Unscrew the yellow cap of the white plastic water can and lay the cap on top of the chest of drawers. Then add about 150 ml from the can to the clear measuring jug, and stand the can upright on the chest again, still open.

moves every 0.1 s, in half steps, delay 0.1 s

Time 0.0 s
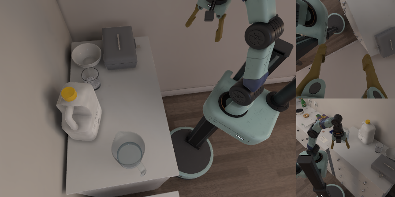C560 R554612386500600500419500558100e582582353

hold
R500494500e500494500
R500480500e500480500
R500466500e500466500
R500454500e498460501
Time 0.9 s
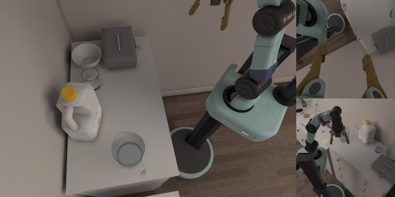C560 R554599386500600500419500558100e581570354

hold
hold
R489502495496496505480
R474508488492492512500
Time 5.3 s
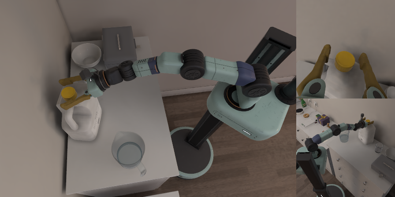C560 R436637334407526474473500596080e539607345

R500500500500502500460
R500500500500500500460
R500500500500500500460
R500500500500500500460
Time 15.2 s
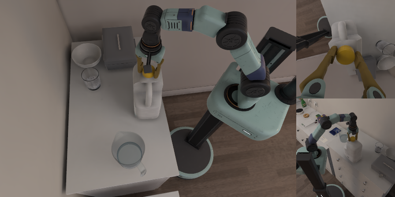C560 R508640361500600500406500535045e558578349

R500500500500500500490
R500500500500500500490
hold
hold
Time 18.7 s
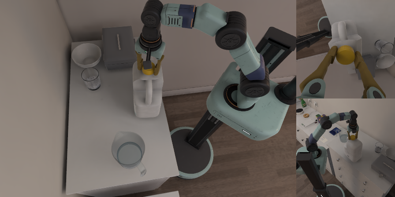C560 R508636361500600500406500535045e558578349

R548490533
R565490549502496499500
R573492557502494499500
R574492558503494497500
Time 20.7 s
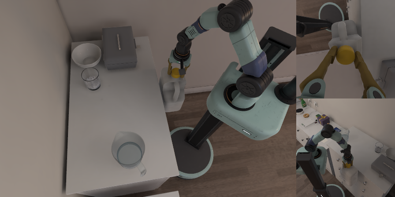C560 R542681390501600500404501527045e564581368

R485502495
R485494495
R491492495
hold
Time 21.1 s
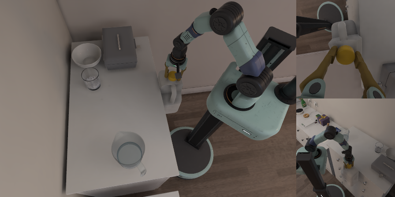C560 R539685389501600500404501527045e561585369

hold
R498490499501494502500
R498490499499486502500
R499490498499482502500
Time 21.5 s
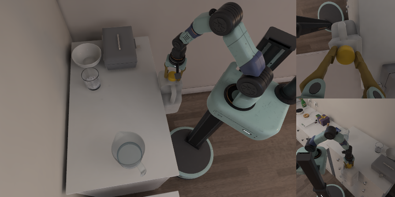C560 R539685389501600501403501525045e561585369

R497490497499480504500
R495490496499478504500
R492492498499478504500
R490492497500476506500
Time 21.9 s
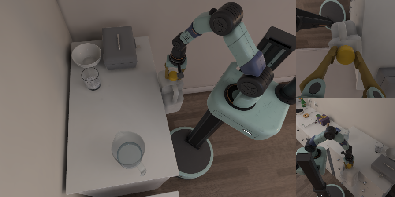C560 R540685389503600500401503513045e560585369

R489492497500474506500
R489490497498474506500
R487490496498474506500
R485492495500474506500
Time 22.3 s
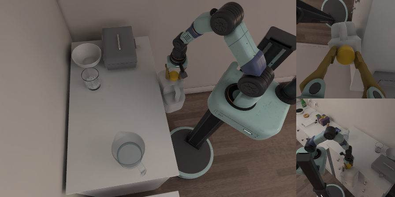C560 R540685389503600500400503499045e560585369

R485492495500472506500
R485492495498472508500
R485492495498470508500
R486492498500464506500
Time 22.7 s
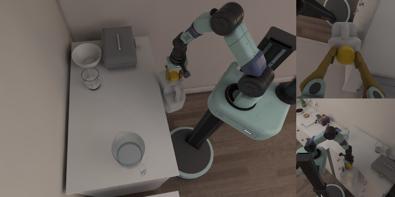C560 R540685389503600500401503484045e560585369

R485492500500462506500
R487492500501466504500
R494490500501474504500
R500490500
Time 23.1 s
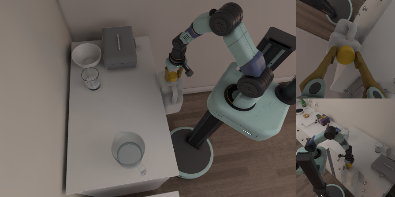C560 R539685389501600500408501460045e561585369

hold
hold
R510490501
R520486502
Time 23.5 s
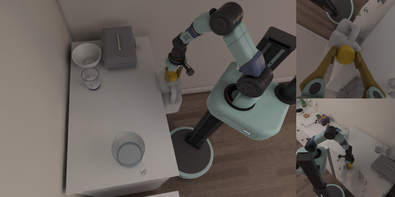C560 R539685389500600500410500456045e561585369

R522470503
R518448501
R511424499501498498500
R503410497
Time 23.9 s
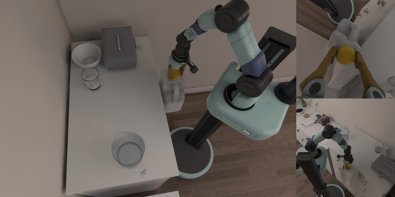C560 R542680390500600500410500455045e565581368

R501404498
R501404498
R500404500
R500404500
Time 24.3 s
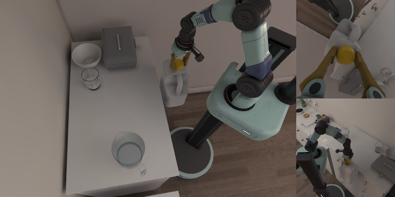C560 R542661389500600500411500455045e572572360

R501406498
R499408496500502500500
R489424488500512500500
R478444477500522500500
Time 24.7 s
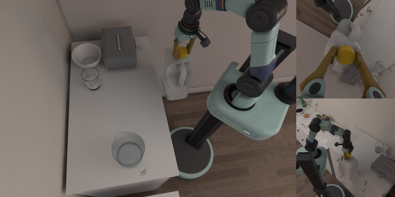C560 R542642389500600500411500455045e577569355

R468466467500532500500
R462482461500542500500
R462490459500544500500
R466490460499544502500
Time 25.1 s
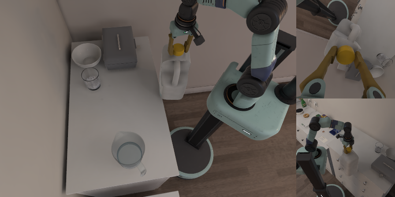C560 R535635383501600500403501478045e576569353

R470490462499544502500
R474490463500544500500
R477490466500546500500
R478490468500546500500
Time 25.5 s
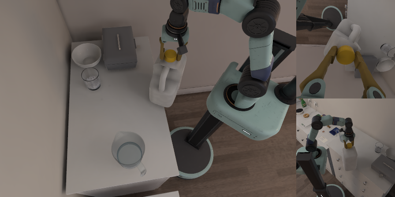C560 R527635375501600500401501511045e572570351

R480490469499544502500
R484492470500544500500
R486492471500544500500
R488490471500544500500
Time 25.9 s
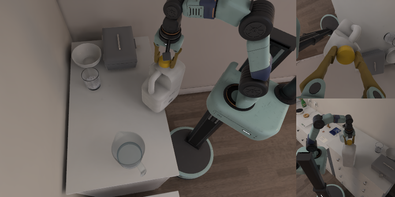C560 R522635368500600501410500544045e570570350

R490490472499544502500
R492492472500544500500
R492492472500544500500
R494492473500546500500
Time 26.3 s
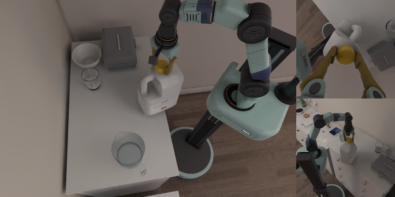C560 R519635362500600501429500571045e568571348

R495492474500546500500
R496492472498544499500
R496492472498544499500
R496492472500544500500
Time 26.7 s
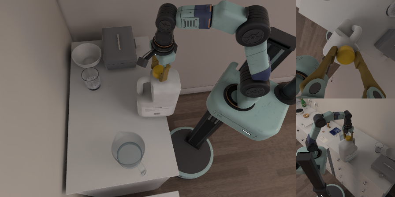C560 R517635356501600501457499590045e567571346

R497492470499544502500
R497492470499544502500
R495492467498544499500
R494492463498544499500
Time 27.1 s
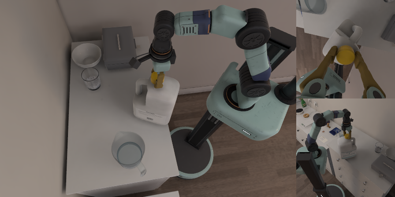C560 R515635350501600501490499599045e566572344

R490492457500544500500
R486492456499544502500
R485490454498542501500
R484490456498536501500
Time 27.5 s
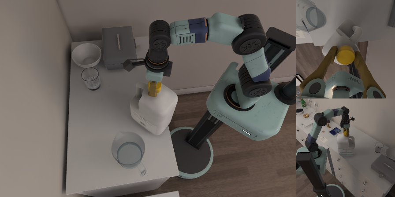C560 R512635341501600502523498597045e563573340

R487496467498526499500
R492500479500516500500
R498504491499508502500
R502508499499504502500
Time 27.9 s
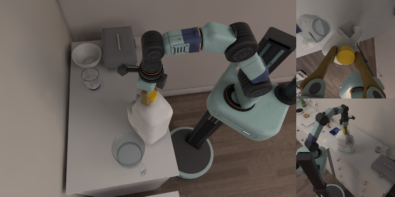C560 R508636333502600501543498590045e559577338

R506508502
R506506502
hold
R504498501
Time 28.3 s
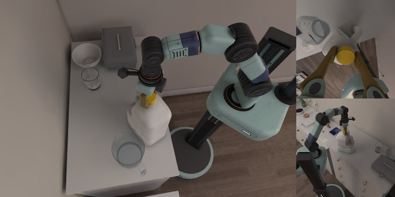C560 R508639333501600501545498589045e559576337

hold
hold
R501492502500500500500
hold
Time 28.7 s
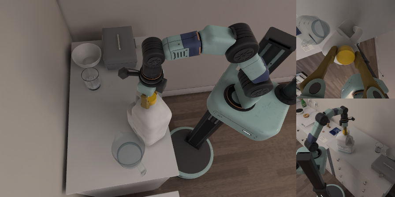C560 R509639333501600502544498590045e559576337

hold
R502492501500500500500
R504490501
R504490501500500500500
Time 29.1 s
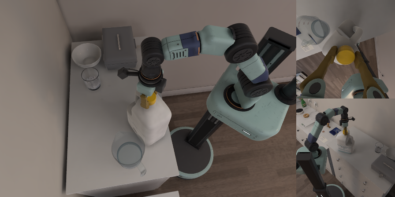C560 R508639333502600502545497589045e558577337

hold
hold
hold
R506498502499500502521
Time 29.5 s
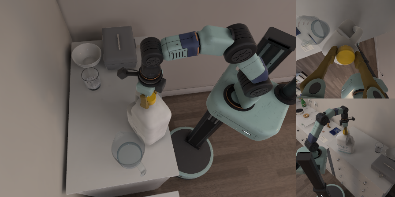C560 R508639333502600502545497589045e558577337

hold
R504498501
hold
hold
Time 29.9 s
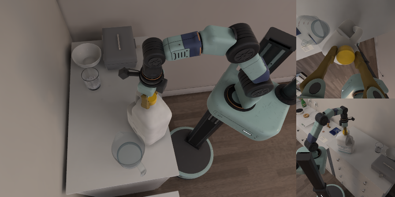C560 R509639333501600502545498589050e559576337

hold
R501502498498504499500
R499502496496514501500
R497500495498530501500
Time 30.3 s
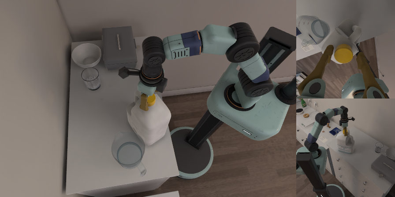C560 R509639333501600501546498589066e559576337

R495496494498548501500
R495494494500562500500
R497496497500568500500
R499498498500568500500
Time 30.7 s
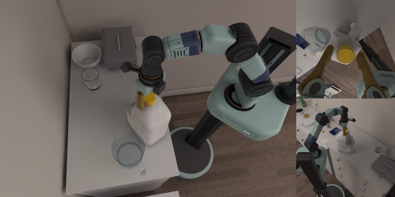C560 R508639332500600500572500569066e558577337

R501498498500568500500
R501498498500566500500
R500500500500566500500
R500502500500556500500
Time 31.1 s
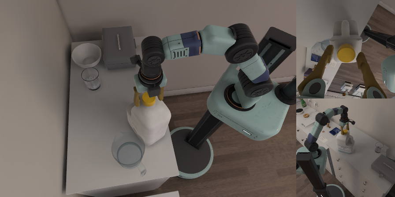C560 R508638331500600500597500525066e558577337

R500502500500538500500
R500502500500522500460
R500500500500508500460
R500500500500502500460
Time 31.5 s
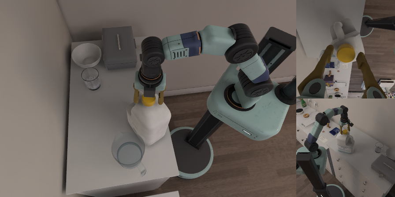C560 R508639331500600500600500494066e558577337

hold
R500500500500500500460
R498500499500498500490
R498500499500498500490
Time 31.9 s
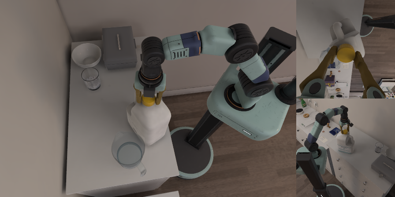C560 R508639331500600500600500493046e558577337

R498500499500500500490
hold
hold
hold
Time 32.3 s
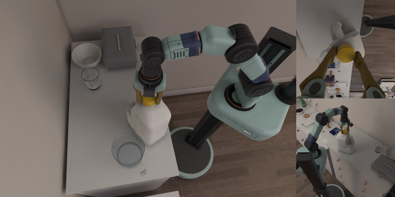C560 R508639331500600500600500493046e558577337

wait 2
R504502501500498500500
R508504500500492500500
R508504500500478500500
R506504500500460500500
R504504499501442498500
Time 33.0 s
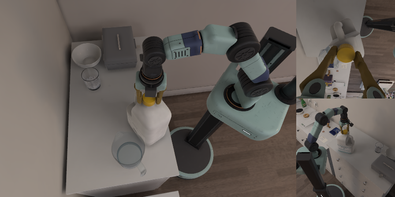C560 R508639331500600500600500501046e559576337

R504504499501426498500
R502504501500416500500
R501504502500410500500
R499504502500410500500
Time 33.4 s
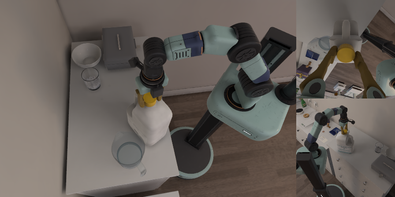C560 R509639331500600500587500550046e559576337

R499504502500410500500
R499504502500408500500
R498504501500408500500
R498504499500408500500
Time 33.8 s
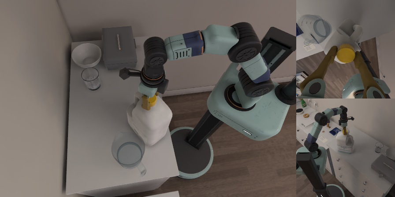C560 R509639331500600500537500593046e559576337

R498504499500408500500
R498504499500408500500
R497504497500408500500
R497504497500408500500
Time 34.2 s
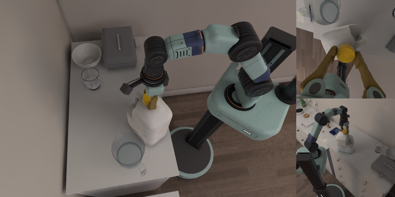C560 R509638332500600500470500595046e560576337

R499504498500408500500
R499504496500408500500
R499504496500408500500
R499504496500408500500
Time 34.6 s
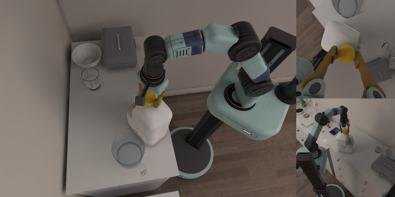C560 R509638332500600500417500555046e560576337

R501504496500410500500
R501506496500410500500
R501506496500408500500
R503506497500408500500
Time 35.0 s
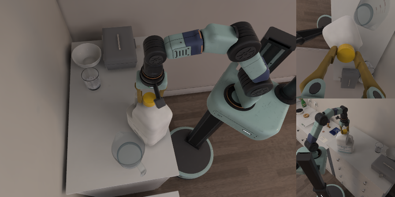C560 R509638332500600500400500492046e559576337

R503506497500412500500
R502506499500424500500
R502506501500438500500
R502504501500456500500
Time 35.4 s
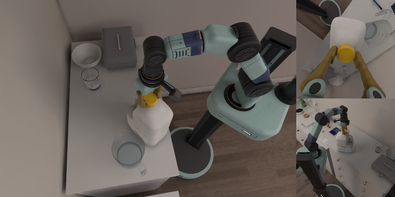C560 R509638331500600500424500435046e559576337

R502502501500472500500
R502496501500486500500
R504492501
hold
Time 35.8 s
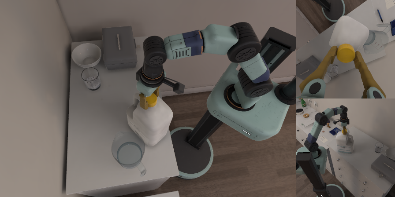C560 R509638331500600500441500419046e560576337

hold
R502498501
hold
hold
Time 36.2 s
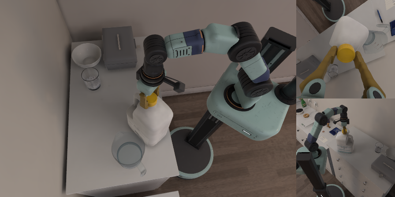C560 R509637331500600500441500419046e560576337

R502486501
R501474502
R500462506499502502500
R499460516499506502500
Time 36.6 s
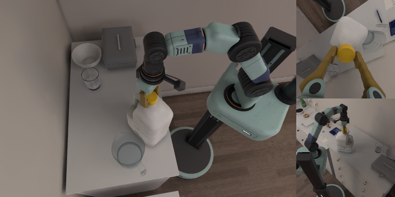C560 R509634331500600500441500419046e560576337

R497472545501518502500
R496494574501532502500
R502530584500546500500
R509562580501556498500
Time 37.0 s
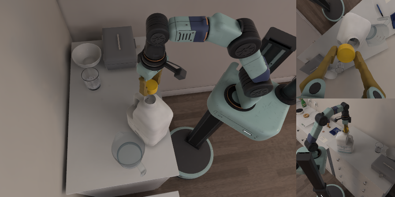C560 R508629340498600499431498428046e560575341

R513582567502558494500
R515590555502556492500
R515596548502554494500
R512600543502550494500
